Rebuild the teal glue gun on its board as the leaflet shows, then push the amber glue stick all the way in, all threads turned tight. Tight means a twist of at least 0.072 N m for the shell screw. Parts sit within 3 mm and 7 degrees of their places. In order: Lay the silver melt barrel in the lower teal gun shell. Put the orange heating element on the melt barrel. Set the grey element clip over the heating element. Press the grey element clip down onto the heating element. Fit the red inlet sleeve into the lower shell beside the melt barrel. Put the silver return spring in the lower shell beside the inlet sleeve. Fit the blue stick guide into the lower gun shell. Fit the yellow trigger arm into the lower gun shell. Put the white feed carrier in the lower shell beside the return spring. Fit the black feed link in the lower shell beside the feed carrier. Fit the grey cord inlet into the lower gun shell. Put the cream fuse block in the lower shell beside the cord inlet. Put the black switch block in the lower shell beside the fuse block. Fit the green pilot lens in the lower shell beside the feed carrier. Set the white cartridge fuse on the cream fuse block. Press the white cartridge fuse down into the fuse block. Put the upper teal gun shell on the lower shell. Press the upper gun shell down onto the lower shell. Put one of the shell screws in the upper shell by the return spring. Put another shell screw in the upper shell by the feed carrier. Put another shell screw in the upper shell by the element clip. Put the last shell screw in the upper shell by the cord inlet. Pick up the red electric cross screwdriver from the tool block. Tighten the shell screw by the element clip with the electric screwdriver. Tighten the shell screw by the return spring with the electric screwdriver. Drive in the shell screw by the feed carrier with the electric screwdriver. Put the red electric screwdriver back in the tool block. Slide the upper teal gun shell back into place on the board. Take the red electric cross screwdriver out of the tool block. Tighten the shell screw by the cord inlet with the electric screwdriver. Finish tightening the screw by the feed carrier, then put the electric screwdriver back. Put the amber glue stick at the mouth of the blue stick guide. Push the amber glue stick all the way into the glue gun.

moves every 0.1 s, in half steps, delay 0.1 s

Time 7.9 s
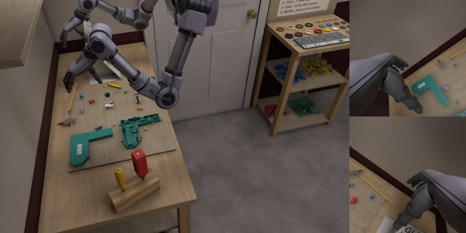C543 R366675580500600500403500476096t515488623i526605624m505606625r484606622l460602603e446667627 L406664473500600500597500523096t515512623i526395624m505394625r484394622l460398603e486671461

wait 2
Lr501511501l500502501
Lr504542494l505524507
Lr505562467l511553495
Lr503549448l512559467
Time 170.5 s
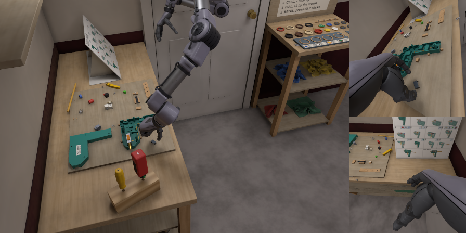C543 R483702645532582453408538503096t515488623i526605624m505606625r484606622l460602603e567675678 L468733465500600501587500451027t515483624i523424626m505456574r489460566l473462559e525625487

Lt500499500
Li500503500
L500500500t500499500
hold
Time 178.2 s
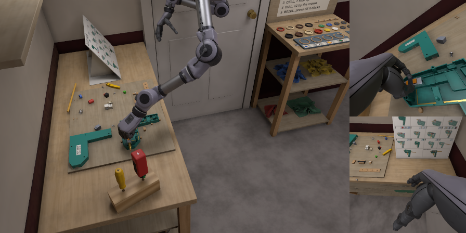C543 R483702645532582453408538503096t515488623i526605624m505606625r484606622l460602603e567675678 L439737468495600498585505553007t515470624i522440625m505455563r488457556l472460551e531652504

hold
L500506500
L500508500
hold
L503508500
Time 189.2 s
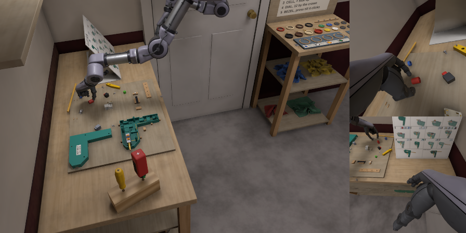C543 R483702645532582453408538504096t515488623i526605624m505606625r484606622l460602603e567675678 L379734541499600501587501450017t515476624i522431625m505456574r489460566l473462559e474665546

hold
hold
L499512499500494500500
L499526499500492500500
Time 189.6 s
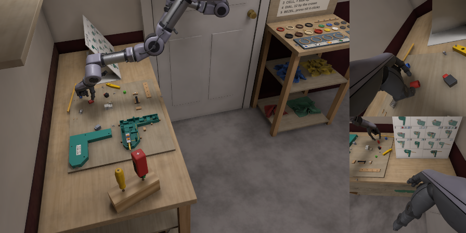C543 R483702645532582453408538503096t515488623i526605624m505606625r484606622l460602603e567675678 L377735542499600502585502447017t515476624i522431625m505456574r489460566l473462559e471663547

L499530499499494501500
L500524497
L501518499
L500512500
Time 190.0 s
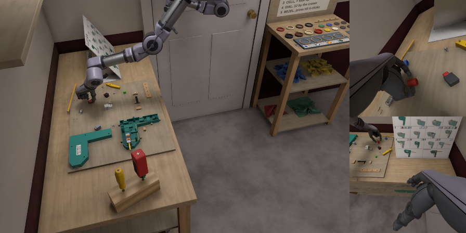C543 R483702645532582453408538503096t515488623i526605624m505606625r484606622l460602603e567675678 L377741542498600501587502451017t515476624i522431625m505456574r489460566l473462559e469662549

L499506501
hold
hold
hold
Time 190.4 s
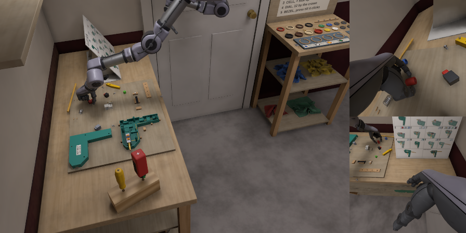C543 R483702645532582453408538503096t515488623i526605624m505606625r484606622l460602603e567675678 L377742542498600501587502451017t515476624i522431625m505456574r489460566l473462559e468661549

Li500501500
Lt500497500i500504500
hold
Lt500496500i500504500
Lt500497500i500504500
Lt500497500i500504500
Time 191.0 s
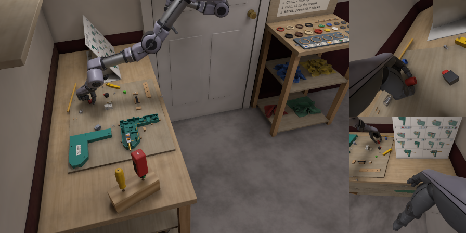C543 R483702645532582453408538503096t515488623i526605624m505606625r484606622l460602603e567675678 L377742542498600501587502451012t515473624i522435625m505456574r489460566l473462559e468661549

Lt500497500i500504500
Lt500497500i500504500
Lt500501500i500501500
Lt501497499i500504498
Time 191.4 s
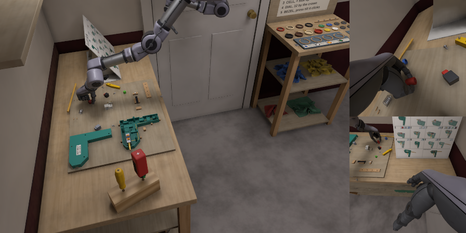C543 R483702645532582453408538503096t515488623i526605624m505606625r484606622l460602603e567675678 L377742542498600501587502451007t515470624i522439626m505456574r489460566l473462559e468661549

Lt501492498i499508497m500500497r500500497l500500498
Lt501489497i499510497
Li499509497m500500497r500500497l500500497
Lt501489497m500500497r500500497
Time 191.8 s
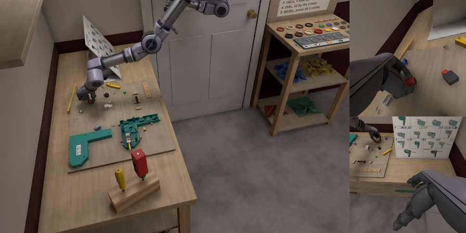C543 R483702645532582453408538503096t515488623i526605624m505606625r484606622l460602603e567675678 L377742542498600501587502451006t514469624i522440625m505456571r489460563l473462557e468661549

Li499510497m500500497l500500498
Lt502490498m500500497r500500497l500500498
Lm500500497r500499497l500500498
L500498500
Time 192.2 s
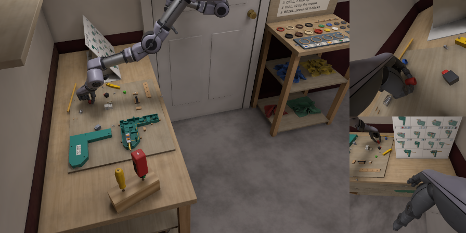C543 R483702645532582453408538503096t515488623i526605624m505606625r484606622l460602603e567675678 L377742542498600501587502451005t514469624i522440625m505456567r489460560l473462554e468661549

L500492500t503490497m500500497r500499498l500499498
L500484500
L500476500
L500474500i499510496m500499498r500499499l500499499
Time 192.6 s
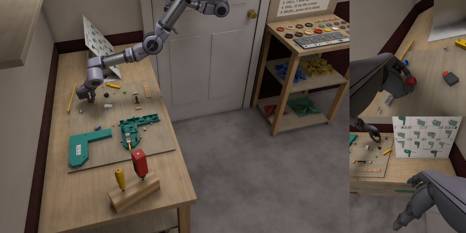C543 R483702645532582453408538503096t515488623i526605624m505606625r484606622l460602603e567675678 L377740542498600501587502451005t514469624i522440625m505456564r488459557l473461552e469662549

L501482499
hold
hold
hold
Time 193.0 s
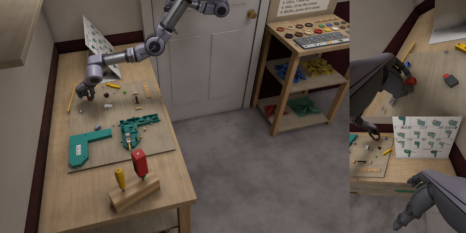C543 R483702645532582453408538503096t515488623i526605624m505606625r484606622l460602603e567675678 L377737542498600501587502451006t514469624i522440625m505455562r488458556l472460552e472664548

L511474485500494500500
L527448468497486500500
L554446444494474500500
L572456428493464501500
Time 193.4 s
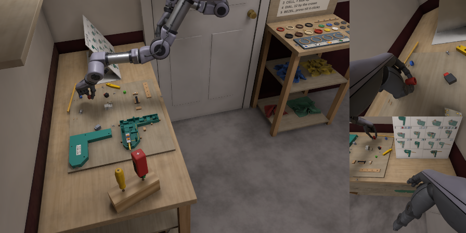C543 R483702645532582453408538503096t515488623i526605624m505606625r484606622l460602603e567675678 L381730537498600499591501458006t514469624i522440625m505455562r488458556l472460552e478667545

L580468418491460502500
L580478416491460502500
L585486412491458502500
L586494410491456502500
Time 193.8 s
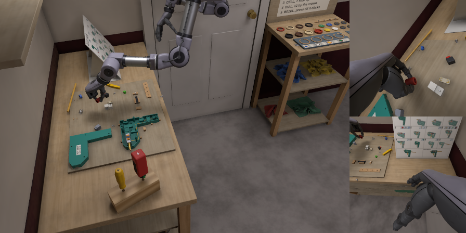C543 R483702645533582453408539503096t515488623i526605624m505606625r484606622l460602603e567675678 L398723519498600492599501486006t514469624i522440625m505455562r488458556l472460552e500671531

L585500409491456502500
L582506411491458502500
L580512413490458504500
L580520416490460504500
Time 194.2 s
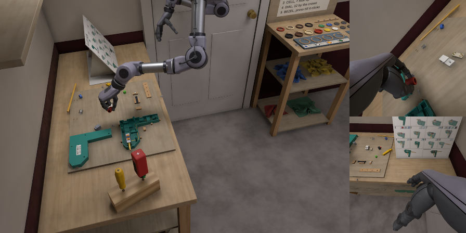C543 R483702645533582453408539503096t515488623i526605624m505606625r484606622l460602603e567675678 L417723500500599485598503518006t514469624i522440625m505455562r488458556l472460552e520666517

L579532417491460502500
L573542422493462501500
L553550442494472502500
L535554464496482501500
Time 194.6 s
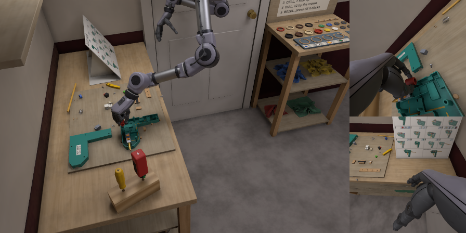C543 R483702645533582453408538503096t515488623i526605624m505606625r484606622l460602603e567675678 L433731482503598480589507544006t514469624i522440625m505455562r488458556l472460552e530660511

L515534487497492500500
L503512497
hold
L500500500
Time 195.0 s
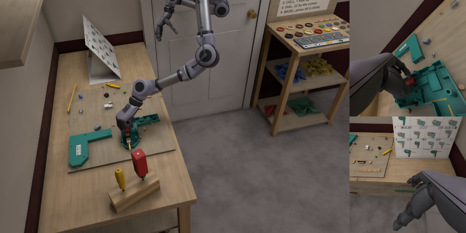C543 R483702645532582453408538503096t515488623i526605624m505606625r484606622l460602603e567675678 L436737479504598478587508549006t514469624i522440625m505455562r488458556l472460552e531662514

hold
L500506500
L500512500
L500512500
L500510500
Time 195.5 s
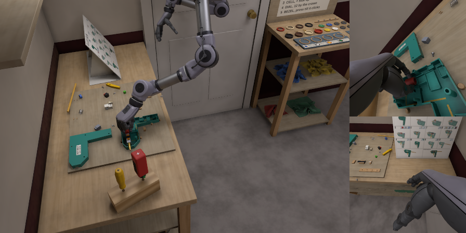C543 R483702645532582453408538503096t515488623i526605624m505606625r484606622l460602603e567675678 L436738479504598478587508549006t514469624i522440625m505455562r488458556l472460552e531663515

hold
L500506503501498501500
L500506503504498502500
L501506501507500502500
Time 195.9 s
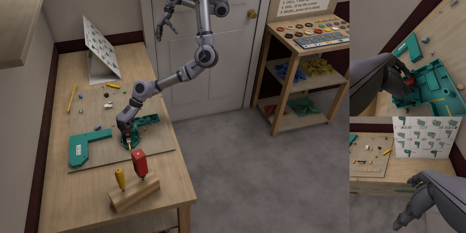C543 R483702645532582453408538503096t515488623i526605624m505606625r484606622l460602603e567675678 L436739480503598479587508549006t513469624i522440625m505455562r488458556l472460552e530664516

L501504499508500503500t505490498r500499499l500499499
L501504499510500502500
L501504499507500502500
hold
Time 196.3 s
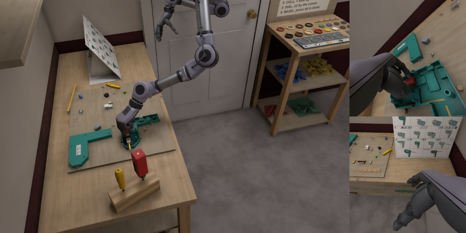C543 R483702645532582453408538503096t515488623i526605624m505606625r484606622l460602603e567675678 L436739480502599485587506549006t515469624i522440625m505455562r488457555l472460551e530662514

hold
hold
L500500500
hold
hold
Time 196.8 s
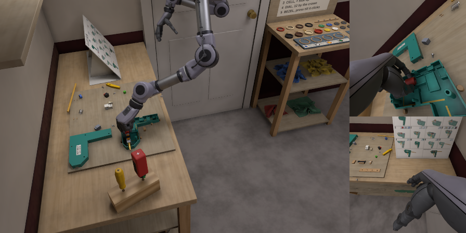C543 R483702645532582453408538503096t515488623i526605624m505606625r484606622l460602603e567675678 L436739479502599485587506550006t515469624i522440625m505455562r488457555l472460551e531662514

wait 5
Lt501493498i499507498
Lt501498499i500502499
Lt500501500i500499500
L500500500
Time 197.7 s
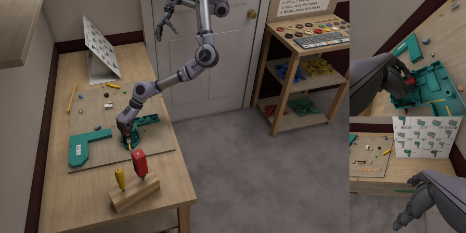C543 R483702645532582453408538503096t515488623i526605624m505606625r484606622l460602603e567675678 L436739479502599485587506550007t515469624i522439625m505455562r488457555l472460551e531662514

Lt500501500
Lt500501500i500499500
Lt500504500i500497500
Lt501504500
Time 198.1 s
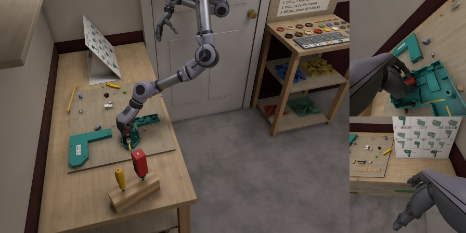C543 R483702645532582453408538503096t515488623i526605624m505606625r484606622l460602603e567675678 L436739479502599485587506550009t515470624i522438625m505455562r488457555l472460551e531662514

Lt501504500
hold
hold
hold
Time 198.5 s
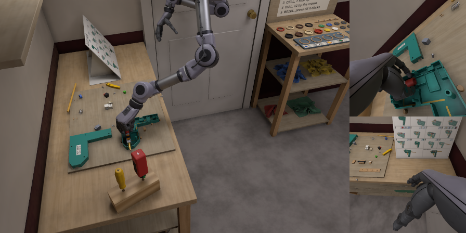C543 R483702645532582453408538503096t515488623i526605624m505606625r484606622l460602603e567675678 L436739479502599485587506550014t516474624i522435625m505455562r488457555l472460551e531662514

hold
L501492501t500500501
L501484501
L500470500t500499500i500499500m500501504r500502504l500501503
L500464500m500501506r500501505l501503505
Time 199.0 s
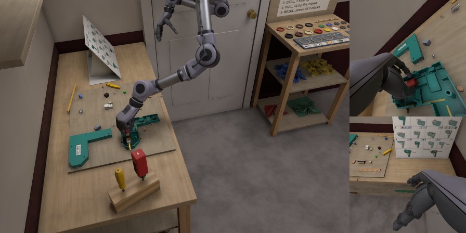C543 R483702645532582453408538503096t515488623i526605624m505606625r484606622l460602603e567675678 L436736480502599485587506550014t516475625i522435625m505455563r488457556l472460551e531661512

L500474500t499499500i500499500m500500506r500501506l501502506
L500492500i500499500m500500506r500501506l500501505
L500500500m500500505r500501505
Lm500500504l500500502
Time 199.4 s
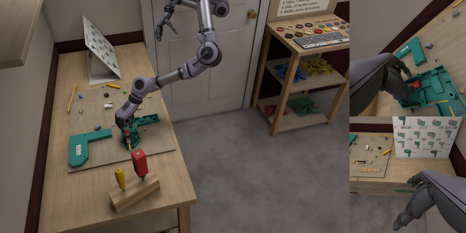C543 R483702645532582453408538503096t515488623i526605624m505606625r484606622l460602603e567675678 L436732480502599485587506550014t515474624i522434625m505456571r489459564l473462558e533657509

hold
Li500499500r500500501
L487492512t500502500i500498500
L465480533497502500500
L438476557494502500500
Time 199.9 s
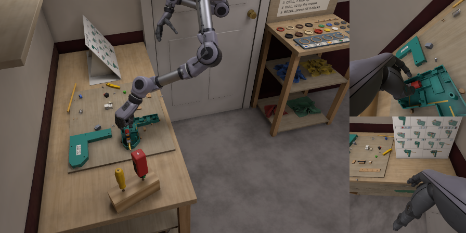C543 R483702645532582453408538503096t515488623i526605624m505606625r484606622l460602603e567675678 L435731480502599485587506550015t515474624i522433625m505456574r489460566l473462559e532658509

L422484572493502498500
L413492583493504498500
L411498584492504497500
L410504585490502498500
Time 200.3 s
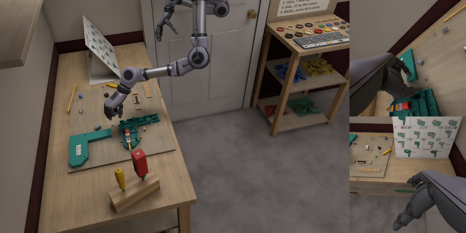C543 R483702645532582453408538504096t515488623i526605624m505606625r484606622l460602603e567675678 L419728495502598481588507547017t515476625i522432625m505456574r489460566l473462559e520670523

L407508588492502499500
L411512584492504499500
L413516580492504499500
L423524570494504500500
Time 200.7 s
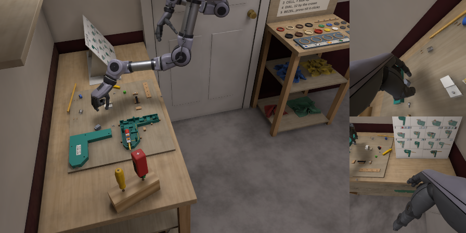C543 R483702645532582453408538504096t515488623i526605624m505606625r484606622l460602603e567675678 L400729512503597474589509545017t515476625i522432625m505456574r489460566l473462559e500677546

L441530555497502500500
L467524532497502500500
L486512515
hold
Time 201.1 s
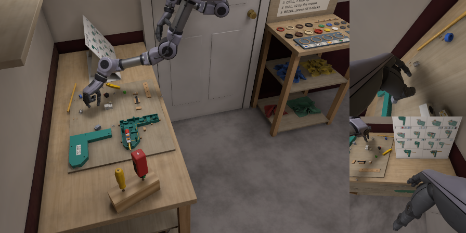C543 R483702645532582453408538504096t515488623i526605624m505606625r484606622l460602603e567675678 L387734524504596471590510543017t515476625i522432625m505456574r489460566l473462559e486674559

hold
hold
hold
L501500499
L502500496
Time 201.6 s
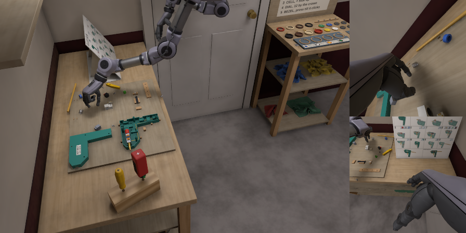C543 R483702645532582453408538503096t515488623i526605624m505606625r484606622l460602603e567675678 L386735525503596471590510542017t515476625i522432625m505456574r489460566l473462559e486674559

hold
hold
hold
B500502499
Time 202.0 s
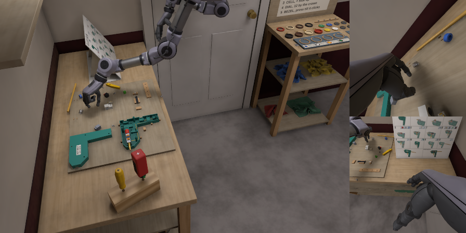C543 R483702645532582453408538503096t515488623i526605624m505606625r484606622l460602603e567675678 L387735524503596471590510542017t515476625i522432625m505456574r489460566l473462559e486674558

B501511490
L500500500 B502526476
B504540464
B504545460
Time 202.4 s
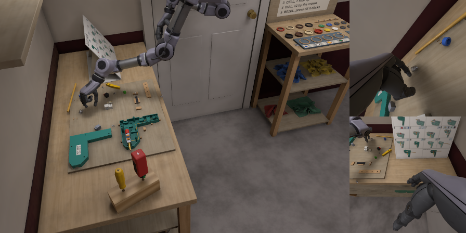C543 R483702640530582452408538508096t515488623i526605624m505606625r484606622l460602603e568675672 L381735525502596471592510538017t515476625i522432625m505456574r489460566l473462559e483675555

B504541463
B502529474
B501511490
hold
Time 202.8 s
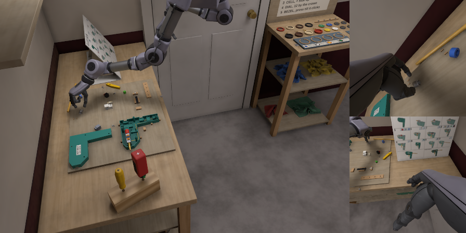C543 R481702629525582449409538516096t515488623i526605624m505606625r484606622l460602603e569675652 L369735524499595470595510529017t515476625i522432625m505456574r489460566l473462559e473674545

hold
hold
hold
hold
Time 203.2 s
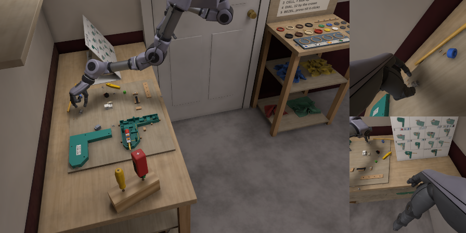C543 R481702631526582449409538516096t515488623i526605624m505606625r484606622l460602603e569675652 L369735525499596471595510530017t515476625i522432625m505456574r489460566l473462559e473675545

hold
L500502500
L499512502
L499522502
L499526502
L499524502
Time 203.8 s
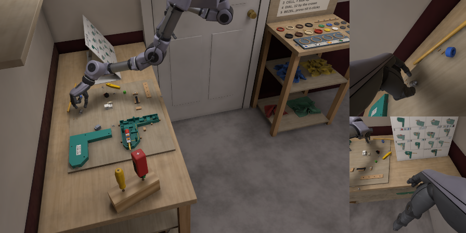C543 R481702631526582449409538516096t515488623i526605624m505606625r484606622l460602603e569675652 L369737525499596471595510530017t515476625i522432625m505456574r489460566l473462559e472674545

L500518500
L500512500
hold
hold
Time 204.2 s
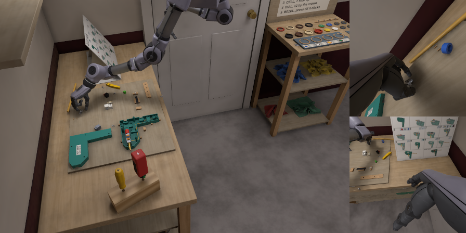C543 R481702631526582449409538516096t515488623i526605624m505606625r484606622l460602603e569675652 L369742525499596471595510530017t515476625i522432625m505456574r489460566l473462559e470673546

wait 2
Lt500497500i500501500
Lt500494500i499504500
Lt500494500
Lt500495500i499504500
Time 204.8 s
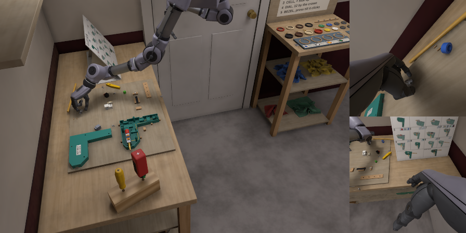C543 R481702631526582449409538516096t515488623i526605624m505606625r484606622l460602603e569675652 L369742525499596471595510530013t515473625i522433625m505456574r489460566l473462559e470673546

Lt500496500i499504500
Lt500495500i499504500
Lt500495500i499505500
Lt501497499i500503499
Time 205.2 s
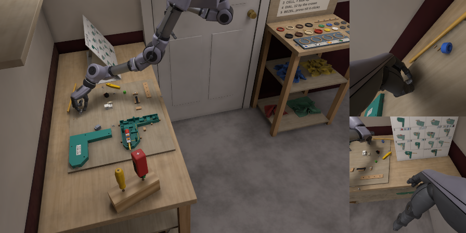C543 R481702631526582449409538516096t515488623i526605624m505606625r484606622l460602603e569675652 L369742525499596471595510530006t515468625i522438626m505456574r489460566l473462559e470673546

Lt501493497i499507497m500500498r500500498l500500499
Lt502489496i499511496m500500497r500500497l500500497
Lt501490497i499510497m500500497r500500497
Lm500500497r500500497l500500498
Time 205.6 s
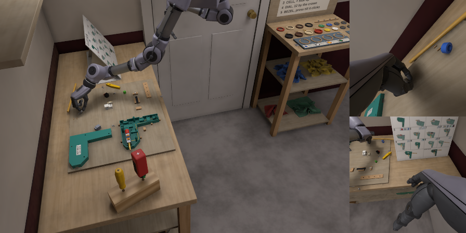C543 R481702631526582449409538516096t515488623i526605624m505606625r484606622l460602603e569675652 L369742525499596471595510530000t516461622i521445623m505456572r489460564l473462558e470673546

Lt499506503i500494503m500501503r500500503l500500503
Lt499503502i500497502
Lt500500502i500500502m500500504
Lt500496500i500503500r500500501
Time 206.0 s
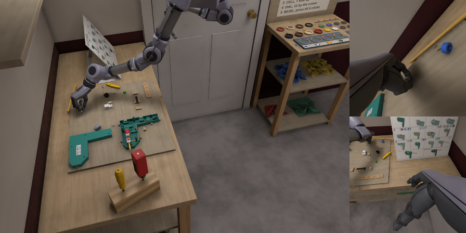C543 R481702631526582449409538516096t515488623i526605624m505606625r484606622l460602603e569675652 L369742525499596471595510530000t515462624i521444625m505457573r489460565l473462559e470673546

Lt500496500i499505500
Lt500498499i500502499
Lt501494498i500507498m500500498r500500499l500500499
Lt501489497i499510496m500500497r500500497l500500497
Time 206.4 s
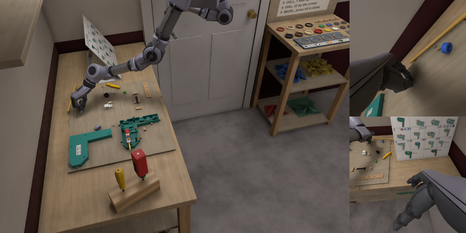C543 R481702631526582449409538516096t515488623i526605624m505606625r484606622l460602603e569675652 L369742525499596471595510530000t515458624i521447626m505456574r489460566l473462559e470673546

Lt501489497i499510496m500500497
Lm500500497r500500497l500500498
L500498500m500500497r500500497l500500498
L500492500i499510496m500500497r500500497l500500498
